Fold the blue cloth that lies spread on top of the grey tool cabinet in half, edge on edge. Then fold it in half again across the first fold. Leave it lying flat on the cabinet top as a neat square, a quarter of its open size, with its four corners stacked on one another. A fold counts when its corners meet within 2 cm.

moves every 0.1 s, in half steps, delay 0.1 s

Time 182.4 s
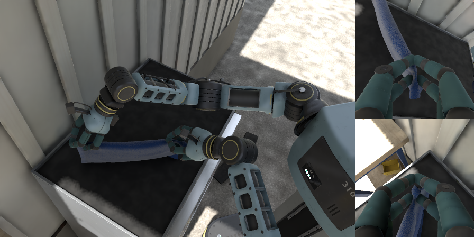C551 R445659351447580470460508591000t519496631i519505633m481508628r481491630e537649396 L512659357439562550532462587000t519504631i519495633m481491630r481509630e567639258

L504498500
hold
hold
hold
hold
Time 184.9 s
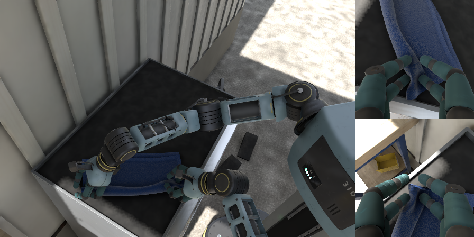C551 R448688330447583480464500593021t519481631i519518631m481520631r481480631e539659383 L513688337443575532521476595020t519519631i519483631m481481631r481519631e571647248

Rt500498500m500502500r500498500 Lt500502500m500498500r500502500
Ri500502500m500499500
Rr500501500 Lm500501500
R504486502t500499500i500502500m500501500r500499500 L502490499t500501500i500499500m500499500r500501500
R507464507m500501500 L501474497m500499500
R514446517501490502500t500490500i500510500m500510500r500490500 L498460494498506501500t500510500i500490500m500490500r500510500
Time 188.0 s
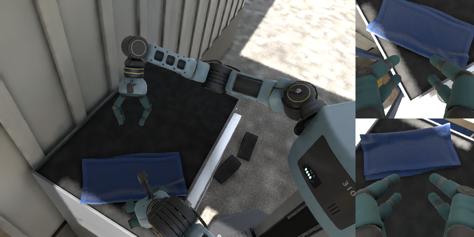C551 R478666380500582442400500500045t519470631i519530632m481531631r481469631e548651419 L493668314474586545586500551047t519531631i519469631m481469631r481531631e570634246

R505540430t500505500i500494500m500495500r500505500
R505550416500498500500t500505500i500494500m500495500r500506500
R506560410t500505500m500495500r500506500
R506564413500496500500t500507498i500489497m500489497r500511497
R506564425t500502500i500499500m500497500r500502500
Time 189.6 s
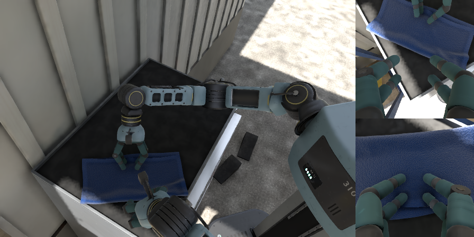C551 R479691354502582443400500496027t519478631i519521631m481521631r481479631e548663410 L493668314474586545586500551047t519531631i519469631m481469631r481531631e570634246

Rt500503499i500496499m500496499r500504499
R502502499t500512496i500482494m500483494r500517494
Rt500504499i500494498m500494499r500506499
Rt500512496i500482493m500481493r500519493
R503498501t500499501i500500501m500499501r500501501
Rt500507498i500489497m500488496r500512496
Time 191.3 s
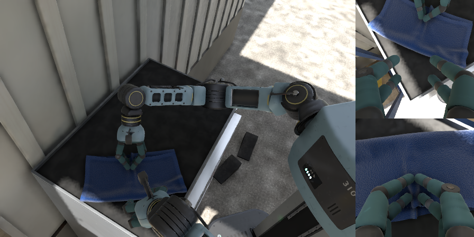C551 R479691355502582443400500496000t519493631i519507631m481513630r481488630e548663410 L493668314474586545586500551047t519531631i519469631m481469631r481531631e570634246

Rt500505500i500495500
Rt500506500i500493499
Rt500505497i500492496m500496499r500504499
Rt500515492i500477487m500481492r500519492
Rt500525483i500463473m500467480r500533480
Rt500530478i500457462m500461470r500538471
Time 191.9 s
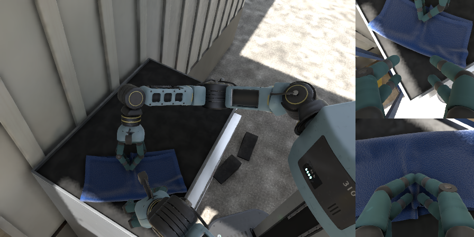C551 R479691355502582443400500496000t519496632i519506632m481510630r481491629e548663410 L493668314474586545586500551047t519531631i519469631m481469631r481531631e570634246

Rt500530478
Rt500529479
R503498501
R503488501
R503474501e493484504
R505460504e492480505
R507454507
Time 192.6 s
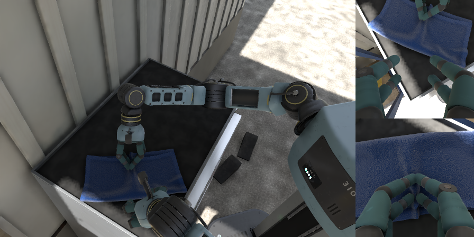C551 R479689355502582443400500496000t519497631i519506632m481510630r481492629e548663410 L493668314474586545586500551047t519531631i519469631m481469631r481531631e570634246

R512460511
R513470513
R511484510
R506492506500498500500
hold
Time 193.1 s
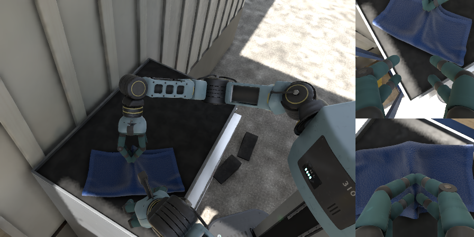C551 R480682357502582443400500496000t519497631i519506632m481510630r481492629e548660413 L493668314474586545586500551047t519531631i519469631m481469631r481531631e570634246

hold
R503498498
hold
R502502503
R499512510
R498522516
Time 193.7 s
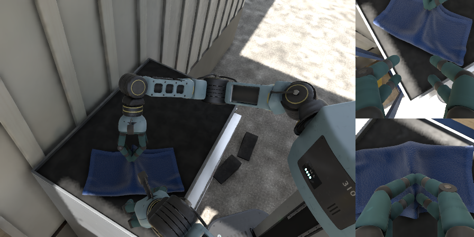C551 R480682357503582443400500495000t519497631i519506632m481510630r481492629e548660413 L493668314474586545586500551047t519531631i519469631m481469631r481531631e570634246

R496530517
R499532513
R500530507
R503522501t500526482i500460467m500464474r500534475
R502514499t500513492i500476484m500478488r500521489
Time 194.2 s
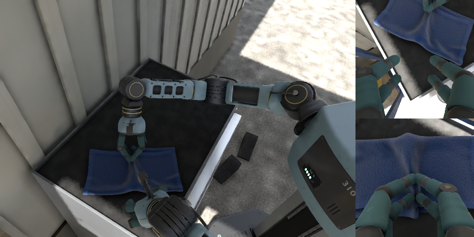C551 R479688360503582443400500495000t519497631i519506632m481510630r481492629e549661414 L493668314474586545586500551047t519531631i519469631m481469631r481531631e570634246

R503508498t500493499i500501497m500499499r500499500
Rt500486500i500511499m500507501r500491502
Rm500508501r500490502
Rm500508502r500491502
Rm500506501r500493501
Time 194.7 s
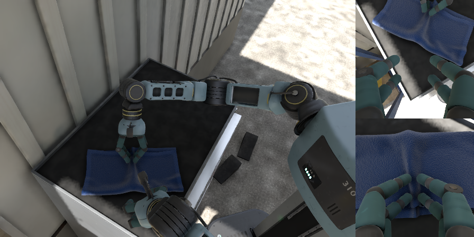C551 R479690360503582443400500495012t519485631i519513631m481514630r481486630e550662414 L493668314474586545586500551047t519531631i519469631m481469631r481531631e570634246

hold
Rt500496500i500505500m500508500r500491500
Rm500508500
hold
Rm500505501r500495501
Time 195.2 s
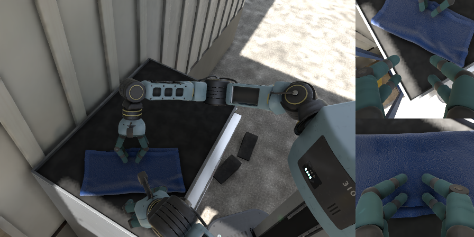C551 R479690360503582443400500495025t519479631i519520631m481522631r481477631e550662414 L493668314474586545586500551047t519531631i519469631m481469631r481531631e570634246

Rt500496500i500504500m500508501r500492501
Ri500504500m500508501
R502498499r500493500
Rm500506500
Rt500497500i500503500m500506500r500494500
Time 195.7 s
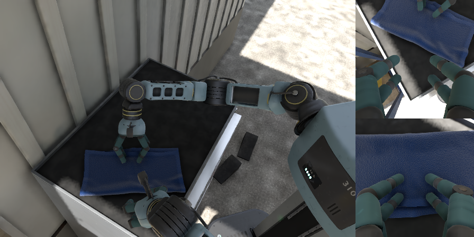C551 R479690360503582443400500495033t519475631i519525631m481528631r481471631e550662414 L493668314474586545586500551047t519531631i519469631m481469631r481531631e570634246

Rr500496500
hold
Rm500502500r500499500
R503488501t500496500i500505500m500506500r500495500
R503470505500502500500
R503446515
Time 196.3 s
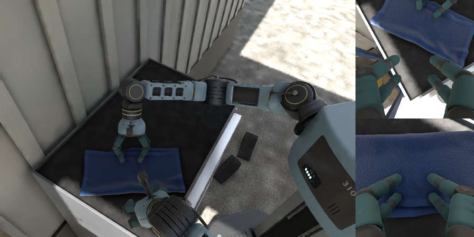C551 R479689361503582443400500495042t519471631i519529631m481533631r481467631e549662414 L493668314474586545586500551047t519531631i519469631m481469631r481531631e570634246

R502428532498504501500m500499500r500501500
R502420551498504501500m500496500r500503500
R501416568498504501500
R501422578498504501500m500497500r500503500
R499430579
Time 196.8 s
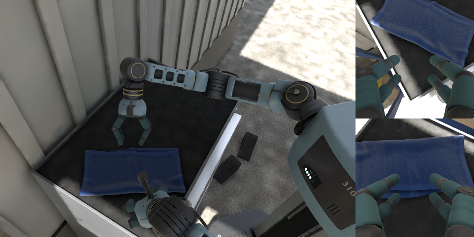C551 R479674370501582442400499498046t519469631i519531631m481533631r481467631e549657417 L493668314474586545586500551047t519531631i519469631m481469631r481531631e570634246

R499442575500502500500r500501500
R499454565500502500500
R501466549
hold
hold
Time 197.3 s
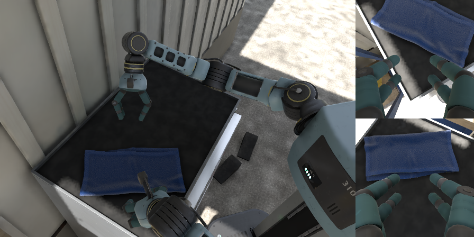C551 R478664384499581442400499500046t519469631i519531631m481532631r481468631e549650420 L493668314474586545586500551047t519531631i519469631m481469631r481531631e570634246

hold
hold
R505512478 L492508517505500504500
R505526456500502500500 L481520536512502507500
R506544432 L468534561519504511500
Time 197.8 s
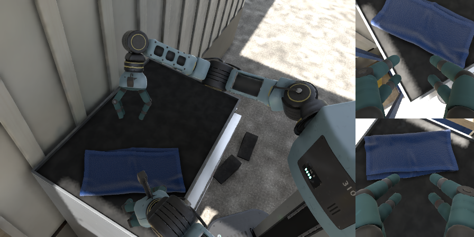C551 R478664384499581442400499500046t519469631i519531631m481532631r481468631e549649420 L492669315473585546586500551047t519531631i519469631m481469631r481531631e570634246

R504556419502504499500 L461542573523504514500
R506564410 L457548580527504516500
R507568415500504500500 L457552578530502516500
R507570426 L464556569531502518500
R506568443500504500500 L472556556531502518500
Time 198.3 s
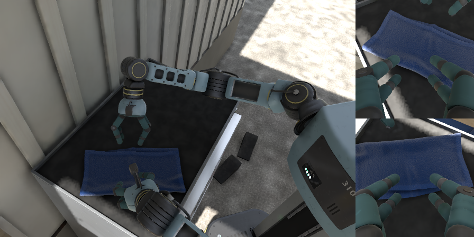C551 R478677367499582443400500502047t519469631i519532631m481532631r481468631e549657417 L483678331468572561588499548047t519531631i519469631m481469631r481531631e568642258

R507562462 L482554538528502518500
R505554478 L488550522525502517500
R504542488500502500500 L497540509520502513500
R504530495e503504501 L501530502514502510500
R503516498 L504516500508500505500
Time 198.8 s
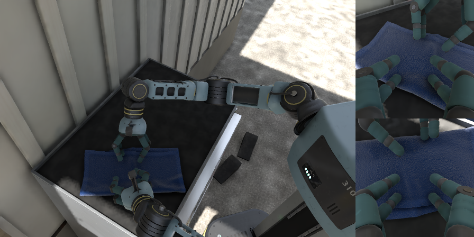C551 R479690360498582443400500504047t519469631i519532631m481532631r481468631e551663415 L479689338462556573589500546047t519531631i519469631m481469631r481531631e570653265

hold
hold
L502502499500500500500
Rm500499500
hold
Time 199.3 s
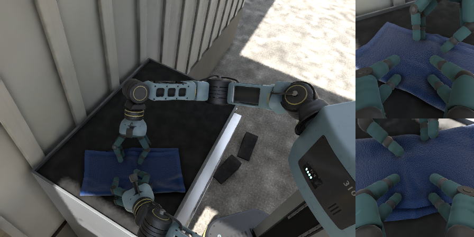C551 R479691360497582443400500504047t519469631i519532631m481532631r481469631e551663415 L479690338461554575589501546047t519531631i519469631m481468631r481531631e570655266

Lr500501501
Rr500499501 L503502498
L503504498
Rt500505500i500495500m500495500r500504500 Lt500495500i500505500m500505500r500495500
Rr500505500
Rt500505500i500495500r500505500 L502504499t500495500i500505500r500495500
Rt500503500i500495500m500495500r500505500 Lt500496500i500504500m500505500r500494500
Rt500502500m500495500r500505500 Lm500505500
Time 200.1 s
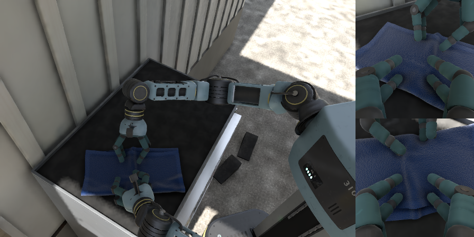C551 R479690360497582443400500505038t519474631i519527631m481529631r481471631e551663415 L479690338461554575589501546038t519527631i519473631m481471631r481529631e570655266

Ri500498500m500499500r500502500 Lt500495499i500508498m500507499r500492498
Rt500505499i500493498m500493498r500508498 Lt500499500i500501500m500503500r500497500
Rt500501500i500499500m500497500r500503500 Lt500501500m500502500r500497500
Rt500507498i500489497m500488497r500512497 Lt500496500i500504500m500504500r500495500
Rt500503501i500497501m500497501r500503501 Li500505500
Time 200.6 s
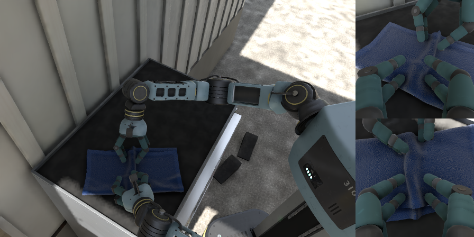C551 R479691360497582443400500505027t519478630i519521630m481524630r481476631e551663415 L479690338461554575589501546030t519523631i519477631m481475631r481526631e570655266

Rt500503501i500497501m500497501r500503501 Lt500495500i500505500m500504500r500494500
R502502499t500502501i500499501m500498501r500502501 Lt500496500i500504500m500504500r500494500
Rt500503500m500497501r500504500 L503506498m500504500
Ri500499500m500496500r500504500 Lm500505500r500493499
Rt500510496i500484494m500485495r500516494
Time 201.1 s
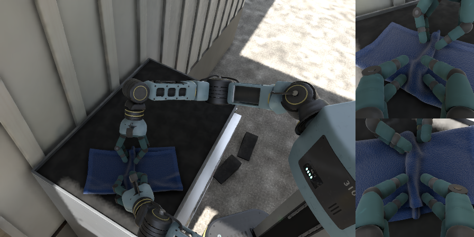C551 R479690360497582443400500505018t519483631i519517631m481519631r481480631e551663415 L479690338461554575589501546017t519517631i519483631m481478631r481522632e570655266

Rt500500501i500500501m500498500r500503500 Lm500505500
Rt500506498i500491497m500491497r500510497 Lt500493497i500511496m500511496r500487495
Rt500500502i500501503m500499502r500496502 Lt500496500i500504500m500504500r500494499
Rt500503501i500499502 Lt500497501i500503501m500504501r500499500
Rt500502501i500499502m500498501 Lt500499502i500501502
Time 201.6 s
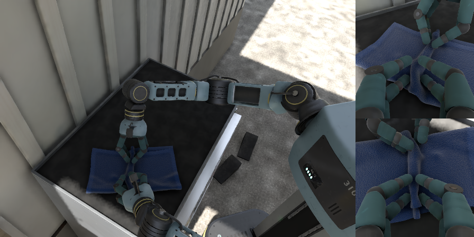C551 R479691360497582443400500505003t519489630i519508629m481513630r481486630e551663415 L479690338461554575589500546006t519512630i519489629m481485630r481518631e570655266

Rt500504500i500496500m500496500 Lt500496501i500503501m500503501
Rt500505500i500495500m500496500r500499500 Lt500495500i500505500m500505500
Rt500504500i500495500m500495500 Lt500494500i500505500m500505500
Rt500505500i500495500m500495500 Lt500494500i500505500m500506500
Rt500506500i500493499m500495500 Lt500494500i500506500m500506500
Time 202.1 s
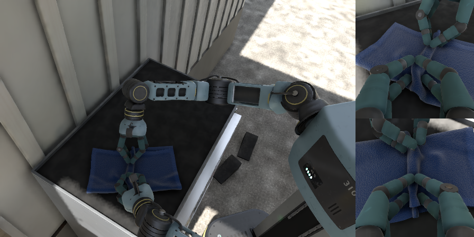C551 R479690360497582443400500505000t519493632i519506632m481510631r481483631e551663415 L479690338461554575589501546000t519506632i519493632m481488632r481519631e570655266

Rt500506499m500494500 Lt500494499i500507499m500506499
Rt500509496i500487494m500489496r500510497 Lm500507500
Rt500520488i500469481m500473484r500528487 Lm500507499
Rt500529479i500457464m500461469r500541473 Lt500490495i500514493m500511495r500490497
Rt500531477i500455459m500460465r500543469 Lt500479488i500531481m500526483r500472487
